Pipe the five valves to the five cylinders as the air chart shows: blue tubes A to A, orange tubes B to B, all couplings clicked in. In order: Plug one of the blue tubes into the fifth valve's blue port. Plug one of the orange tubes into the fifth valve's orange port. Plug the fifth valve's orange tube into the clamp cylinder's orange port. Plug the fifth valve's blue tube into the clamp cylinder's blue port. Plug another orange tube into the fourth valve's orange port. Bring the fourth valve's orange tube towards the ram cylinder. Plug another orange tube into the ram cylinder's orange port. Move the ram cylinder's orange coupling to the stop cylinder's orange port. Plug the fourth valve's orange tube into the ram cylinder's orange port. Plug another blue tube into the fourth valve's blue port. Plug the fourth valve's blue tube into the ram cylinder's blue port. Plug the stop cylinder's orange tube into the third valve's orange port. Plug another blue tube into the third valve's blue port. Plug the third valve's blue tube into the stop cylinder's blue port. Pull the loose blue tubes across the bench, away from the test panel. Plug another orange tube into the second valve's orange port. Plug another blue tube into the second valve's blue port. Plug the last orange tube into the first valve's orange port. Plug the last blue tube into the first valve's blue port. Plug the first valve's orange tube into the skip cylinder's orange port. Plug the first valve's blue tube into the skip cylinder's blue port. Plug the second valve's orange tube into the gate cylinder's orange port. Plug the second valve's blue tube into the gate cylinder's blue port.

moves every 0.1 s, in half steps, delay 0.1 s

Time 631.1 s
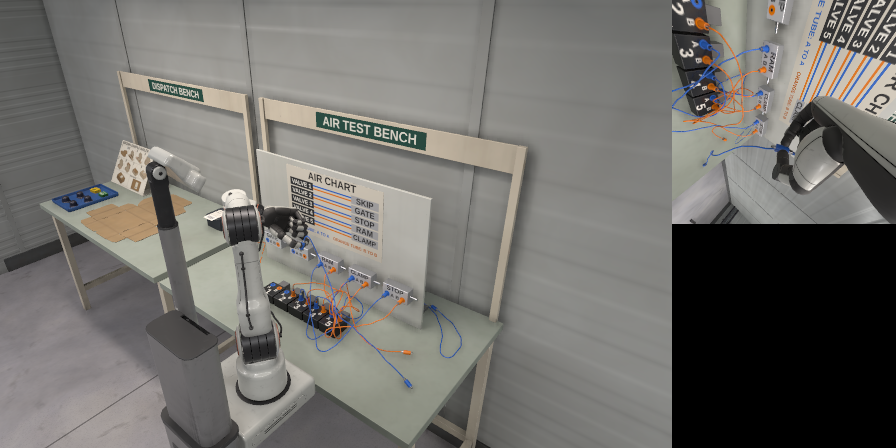C528 R464713614570539441553526581000t525551655i527579656m509564589r486562579l468560572e430644527

R458576562511492488500t503521488i503481489
R461578562513492488500
R461584562513490488500
R464582559512490489500
R465586557514490491500
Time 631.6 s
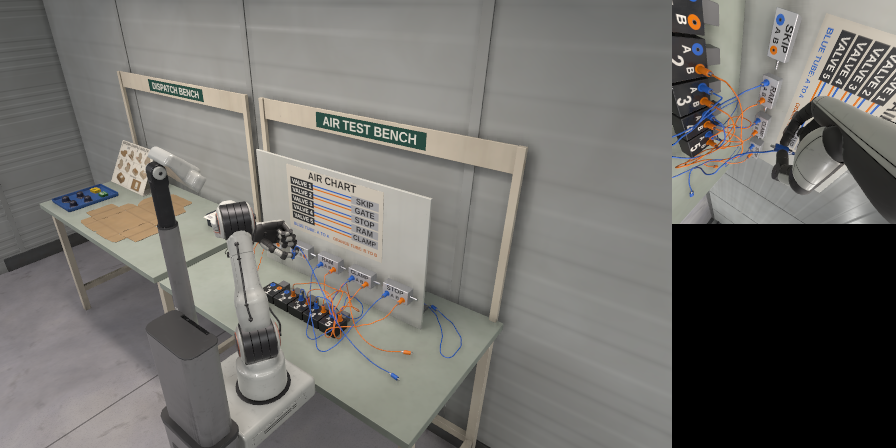C528 R455731631578536449550513585000t526551655i528579657m509564589r486562579l468560572e421651548

R468584554515490492500
R468588554518490492500
R470588551517490493500
R477580544515492495500
R481568537514492496500
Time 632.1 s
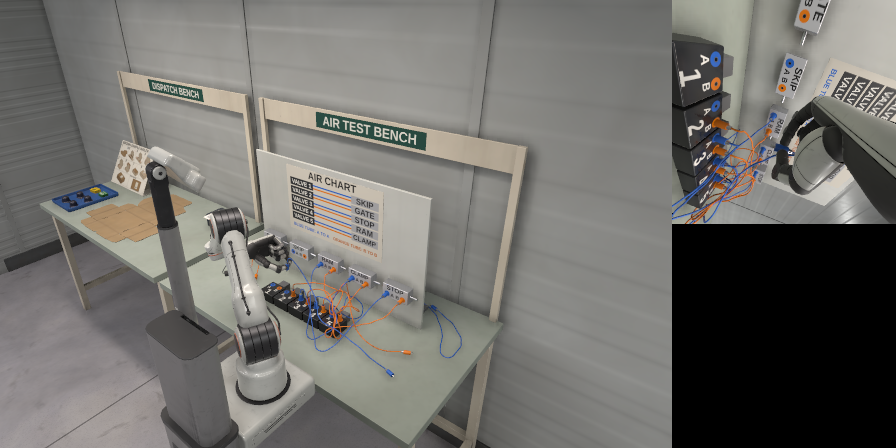C528 R446754647585534459544497590000t526551655i528579657m509564589r486562579l468560572e411665567

R485552526511492499500
R490538518508494500500
R495520509
R497510503504498501500t503520489i501483490
R500504500
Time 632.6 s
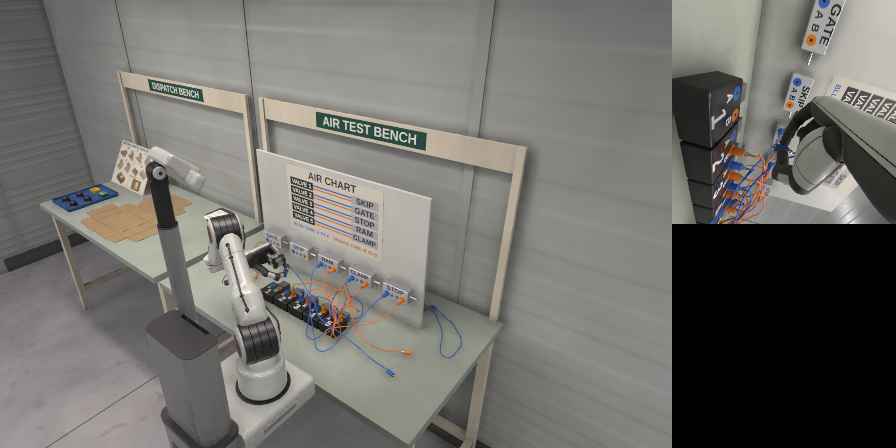C528 R443767654587535466540488591000t526551655i528579657m509564589r486562579l468560572e406674575

Rt502517491i500486492m500501499
Rt501512494i500490495m500501498r499501498l500500499
Rt501510495i500492496m500501499r499500499
Rl501500500
Rm500500501
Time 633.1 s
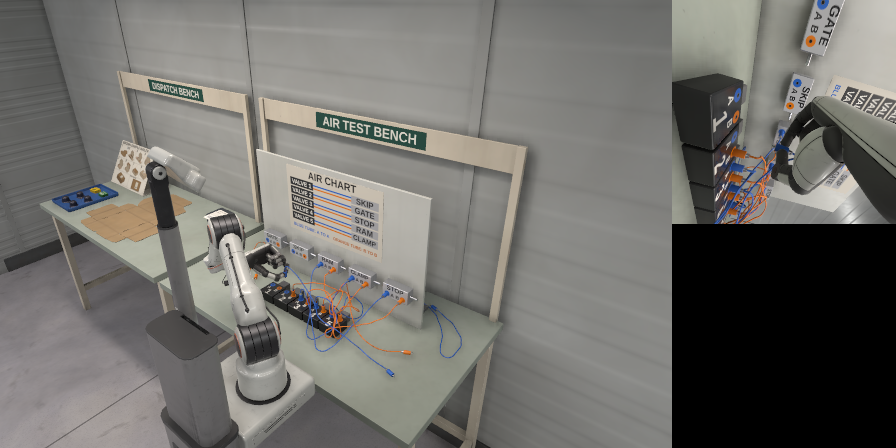C528 R443767654587536467540487591000t526551654i526579657m509565587r485562578l468560571e406674575

hold
R503498497
hold
hold
hold
R500512497497500497500
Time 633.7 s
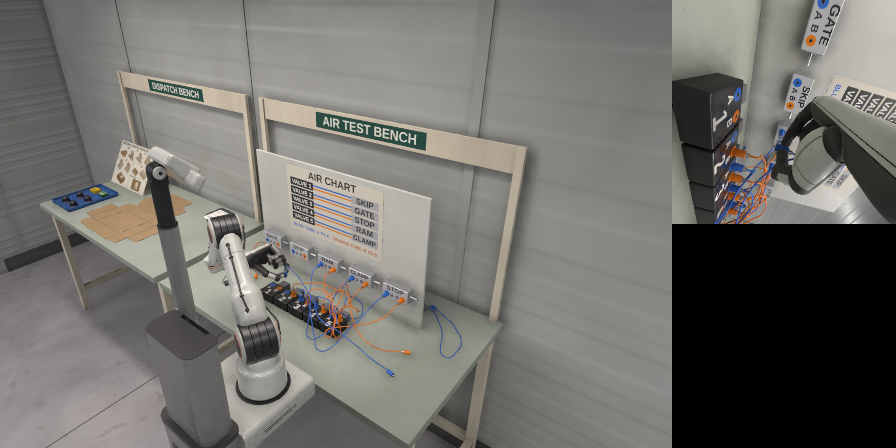C528 R443767654587536467540488591000t526551654i526579657m509565588r485562578l468560571e406673574

R500528497493500496500
R500548497491500498500i502490495m500499501r500500501
R500556497493500499500t500510496i501491496
R501552496494500498500
R503540497t500511495i502490495
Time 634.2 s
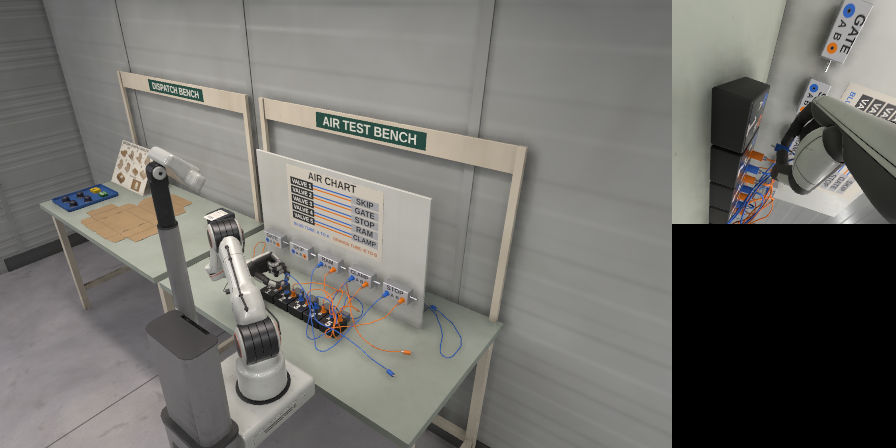C528 R443778654588532464540492591000t526551654i526579657m509564589r485562579l468560572e404680579

R501528499500500500500t501510495i502491495
R501518499
R500510497
R500510497
R500508497
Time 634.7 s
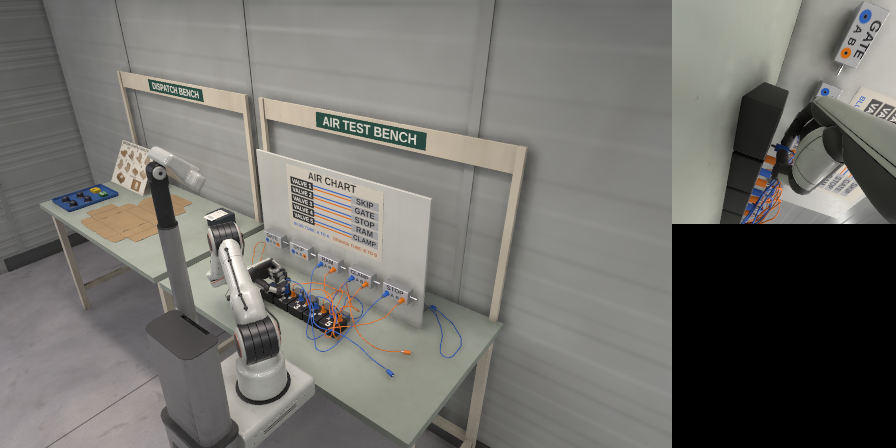C528 R443784654588531464540493591000t526551654i526580657m509564589r485562579l468560572e403685582

R501508499
R503508497i502490494
R503508497t501512494i502487493
R501508496t502514493i503485492
Rt502516492i503484491
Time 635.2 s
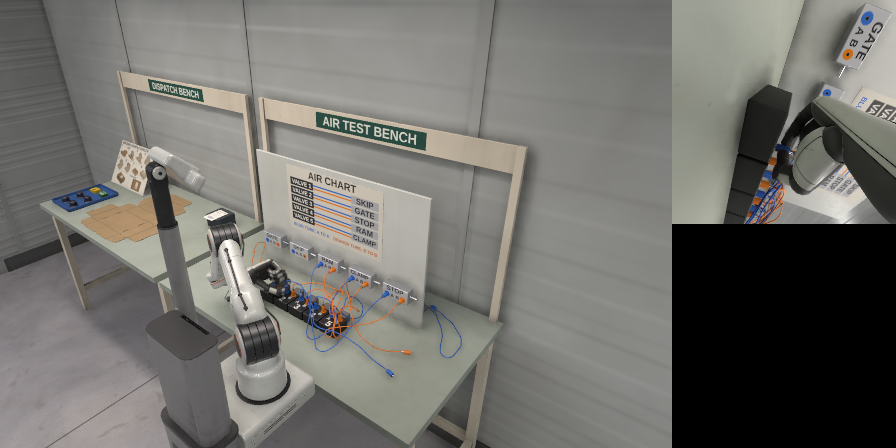C528 R443786654588531464540493591000t525551654i526580657m509564589r485562579l468560572e402686583

Rt503518491i504482490
Rt503520489i504480488
hold
R504506496499500501500t504521489
R504510496500500503500
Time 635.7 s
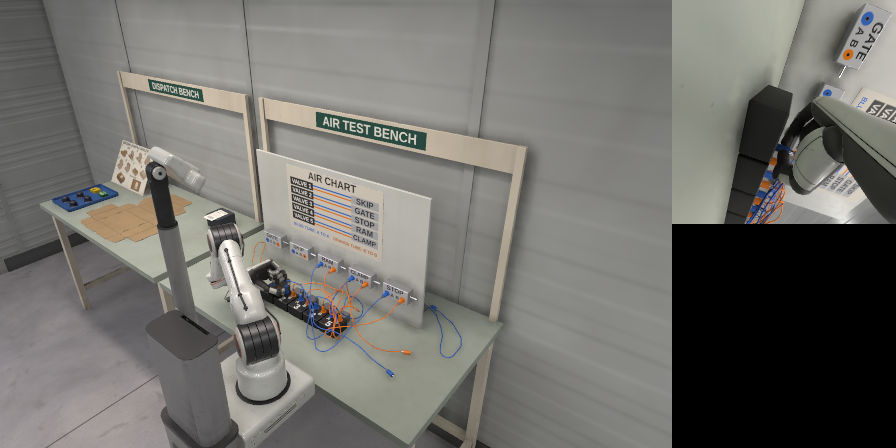C528 R442786654588531464540492591000t524552654i526579656m509564589r485562579l468560572e402686583

R504514493502500504500
R504516493502500504500
R504516493500500506500t504520490i503479488
R504514493
R505514491500500503500
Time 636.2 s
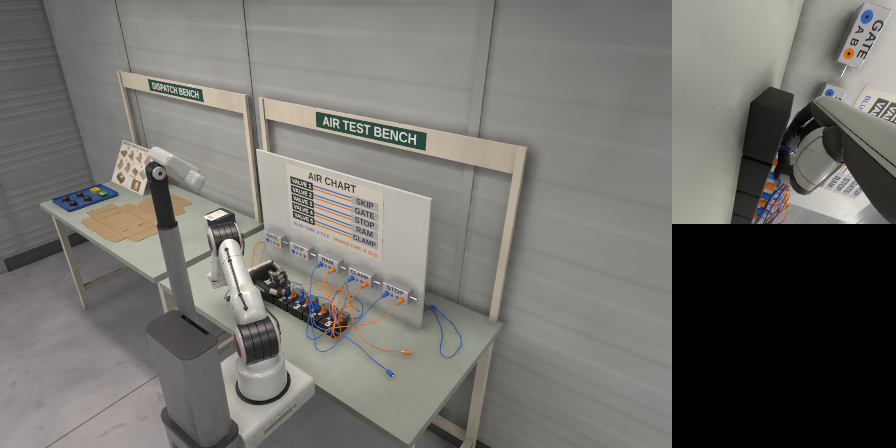C528 R442788654587536465540493592000t523552654i527579656m509564589r485562579l468560572e403685583

R504516490
R505514488
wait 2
R505510491t503510495i501489494
R504506493t501500500i500499500l500500501
R502504494t500499500i500501500l500500501
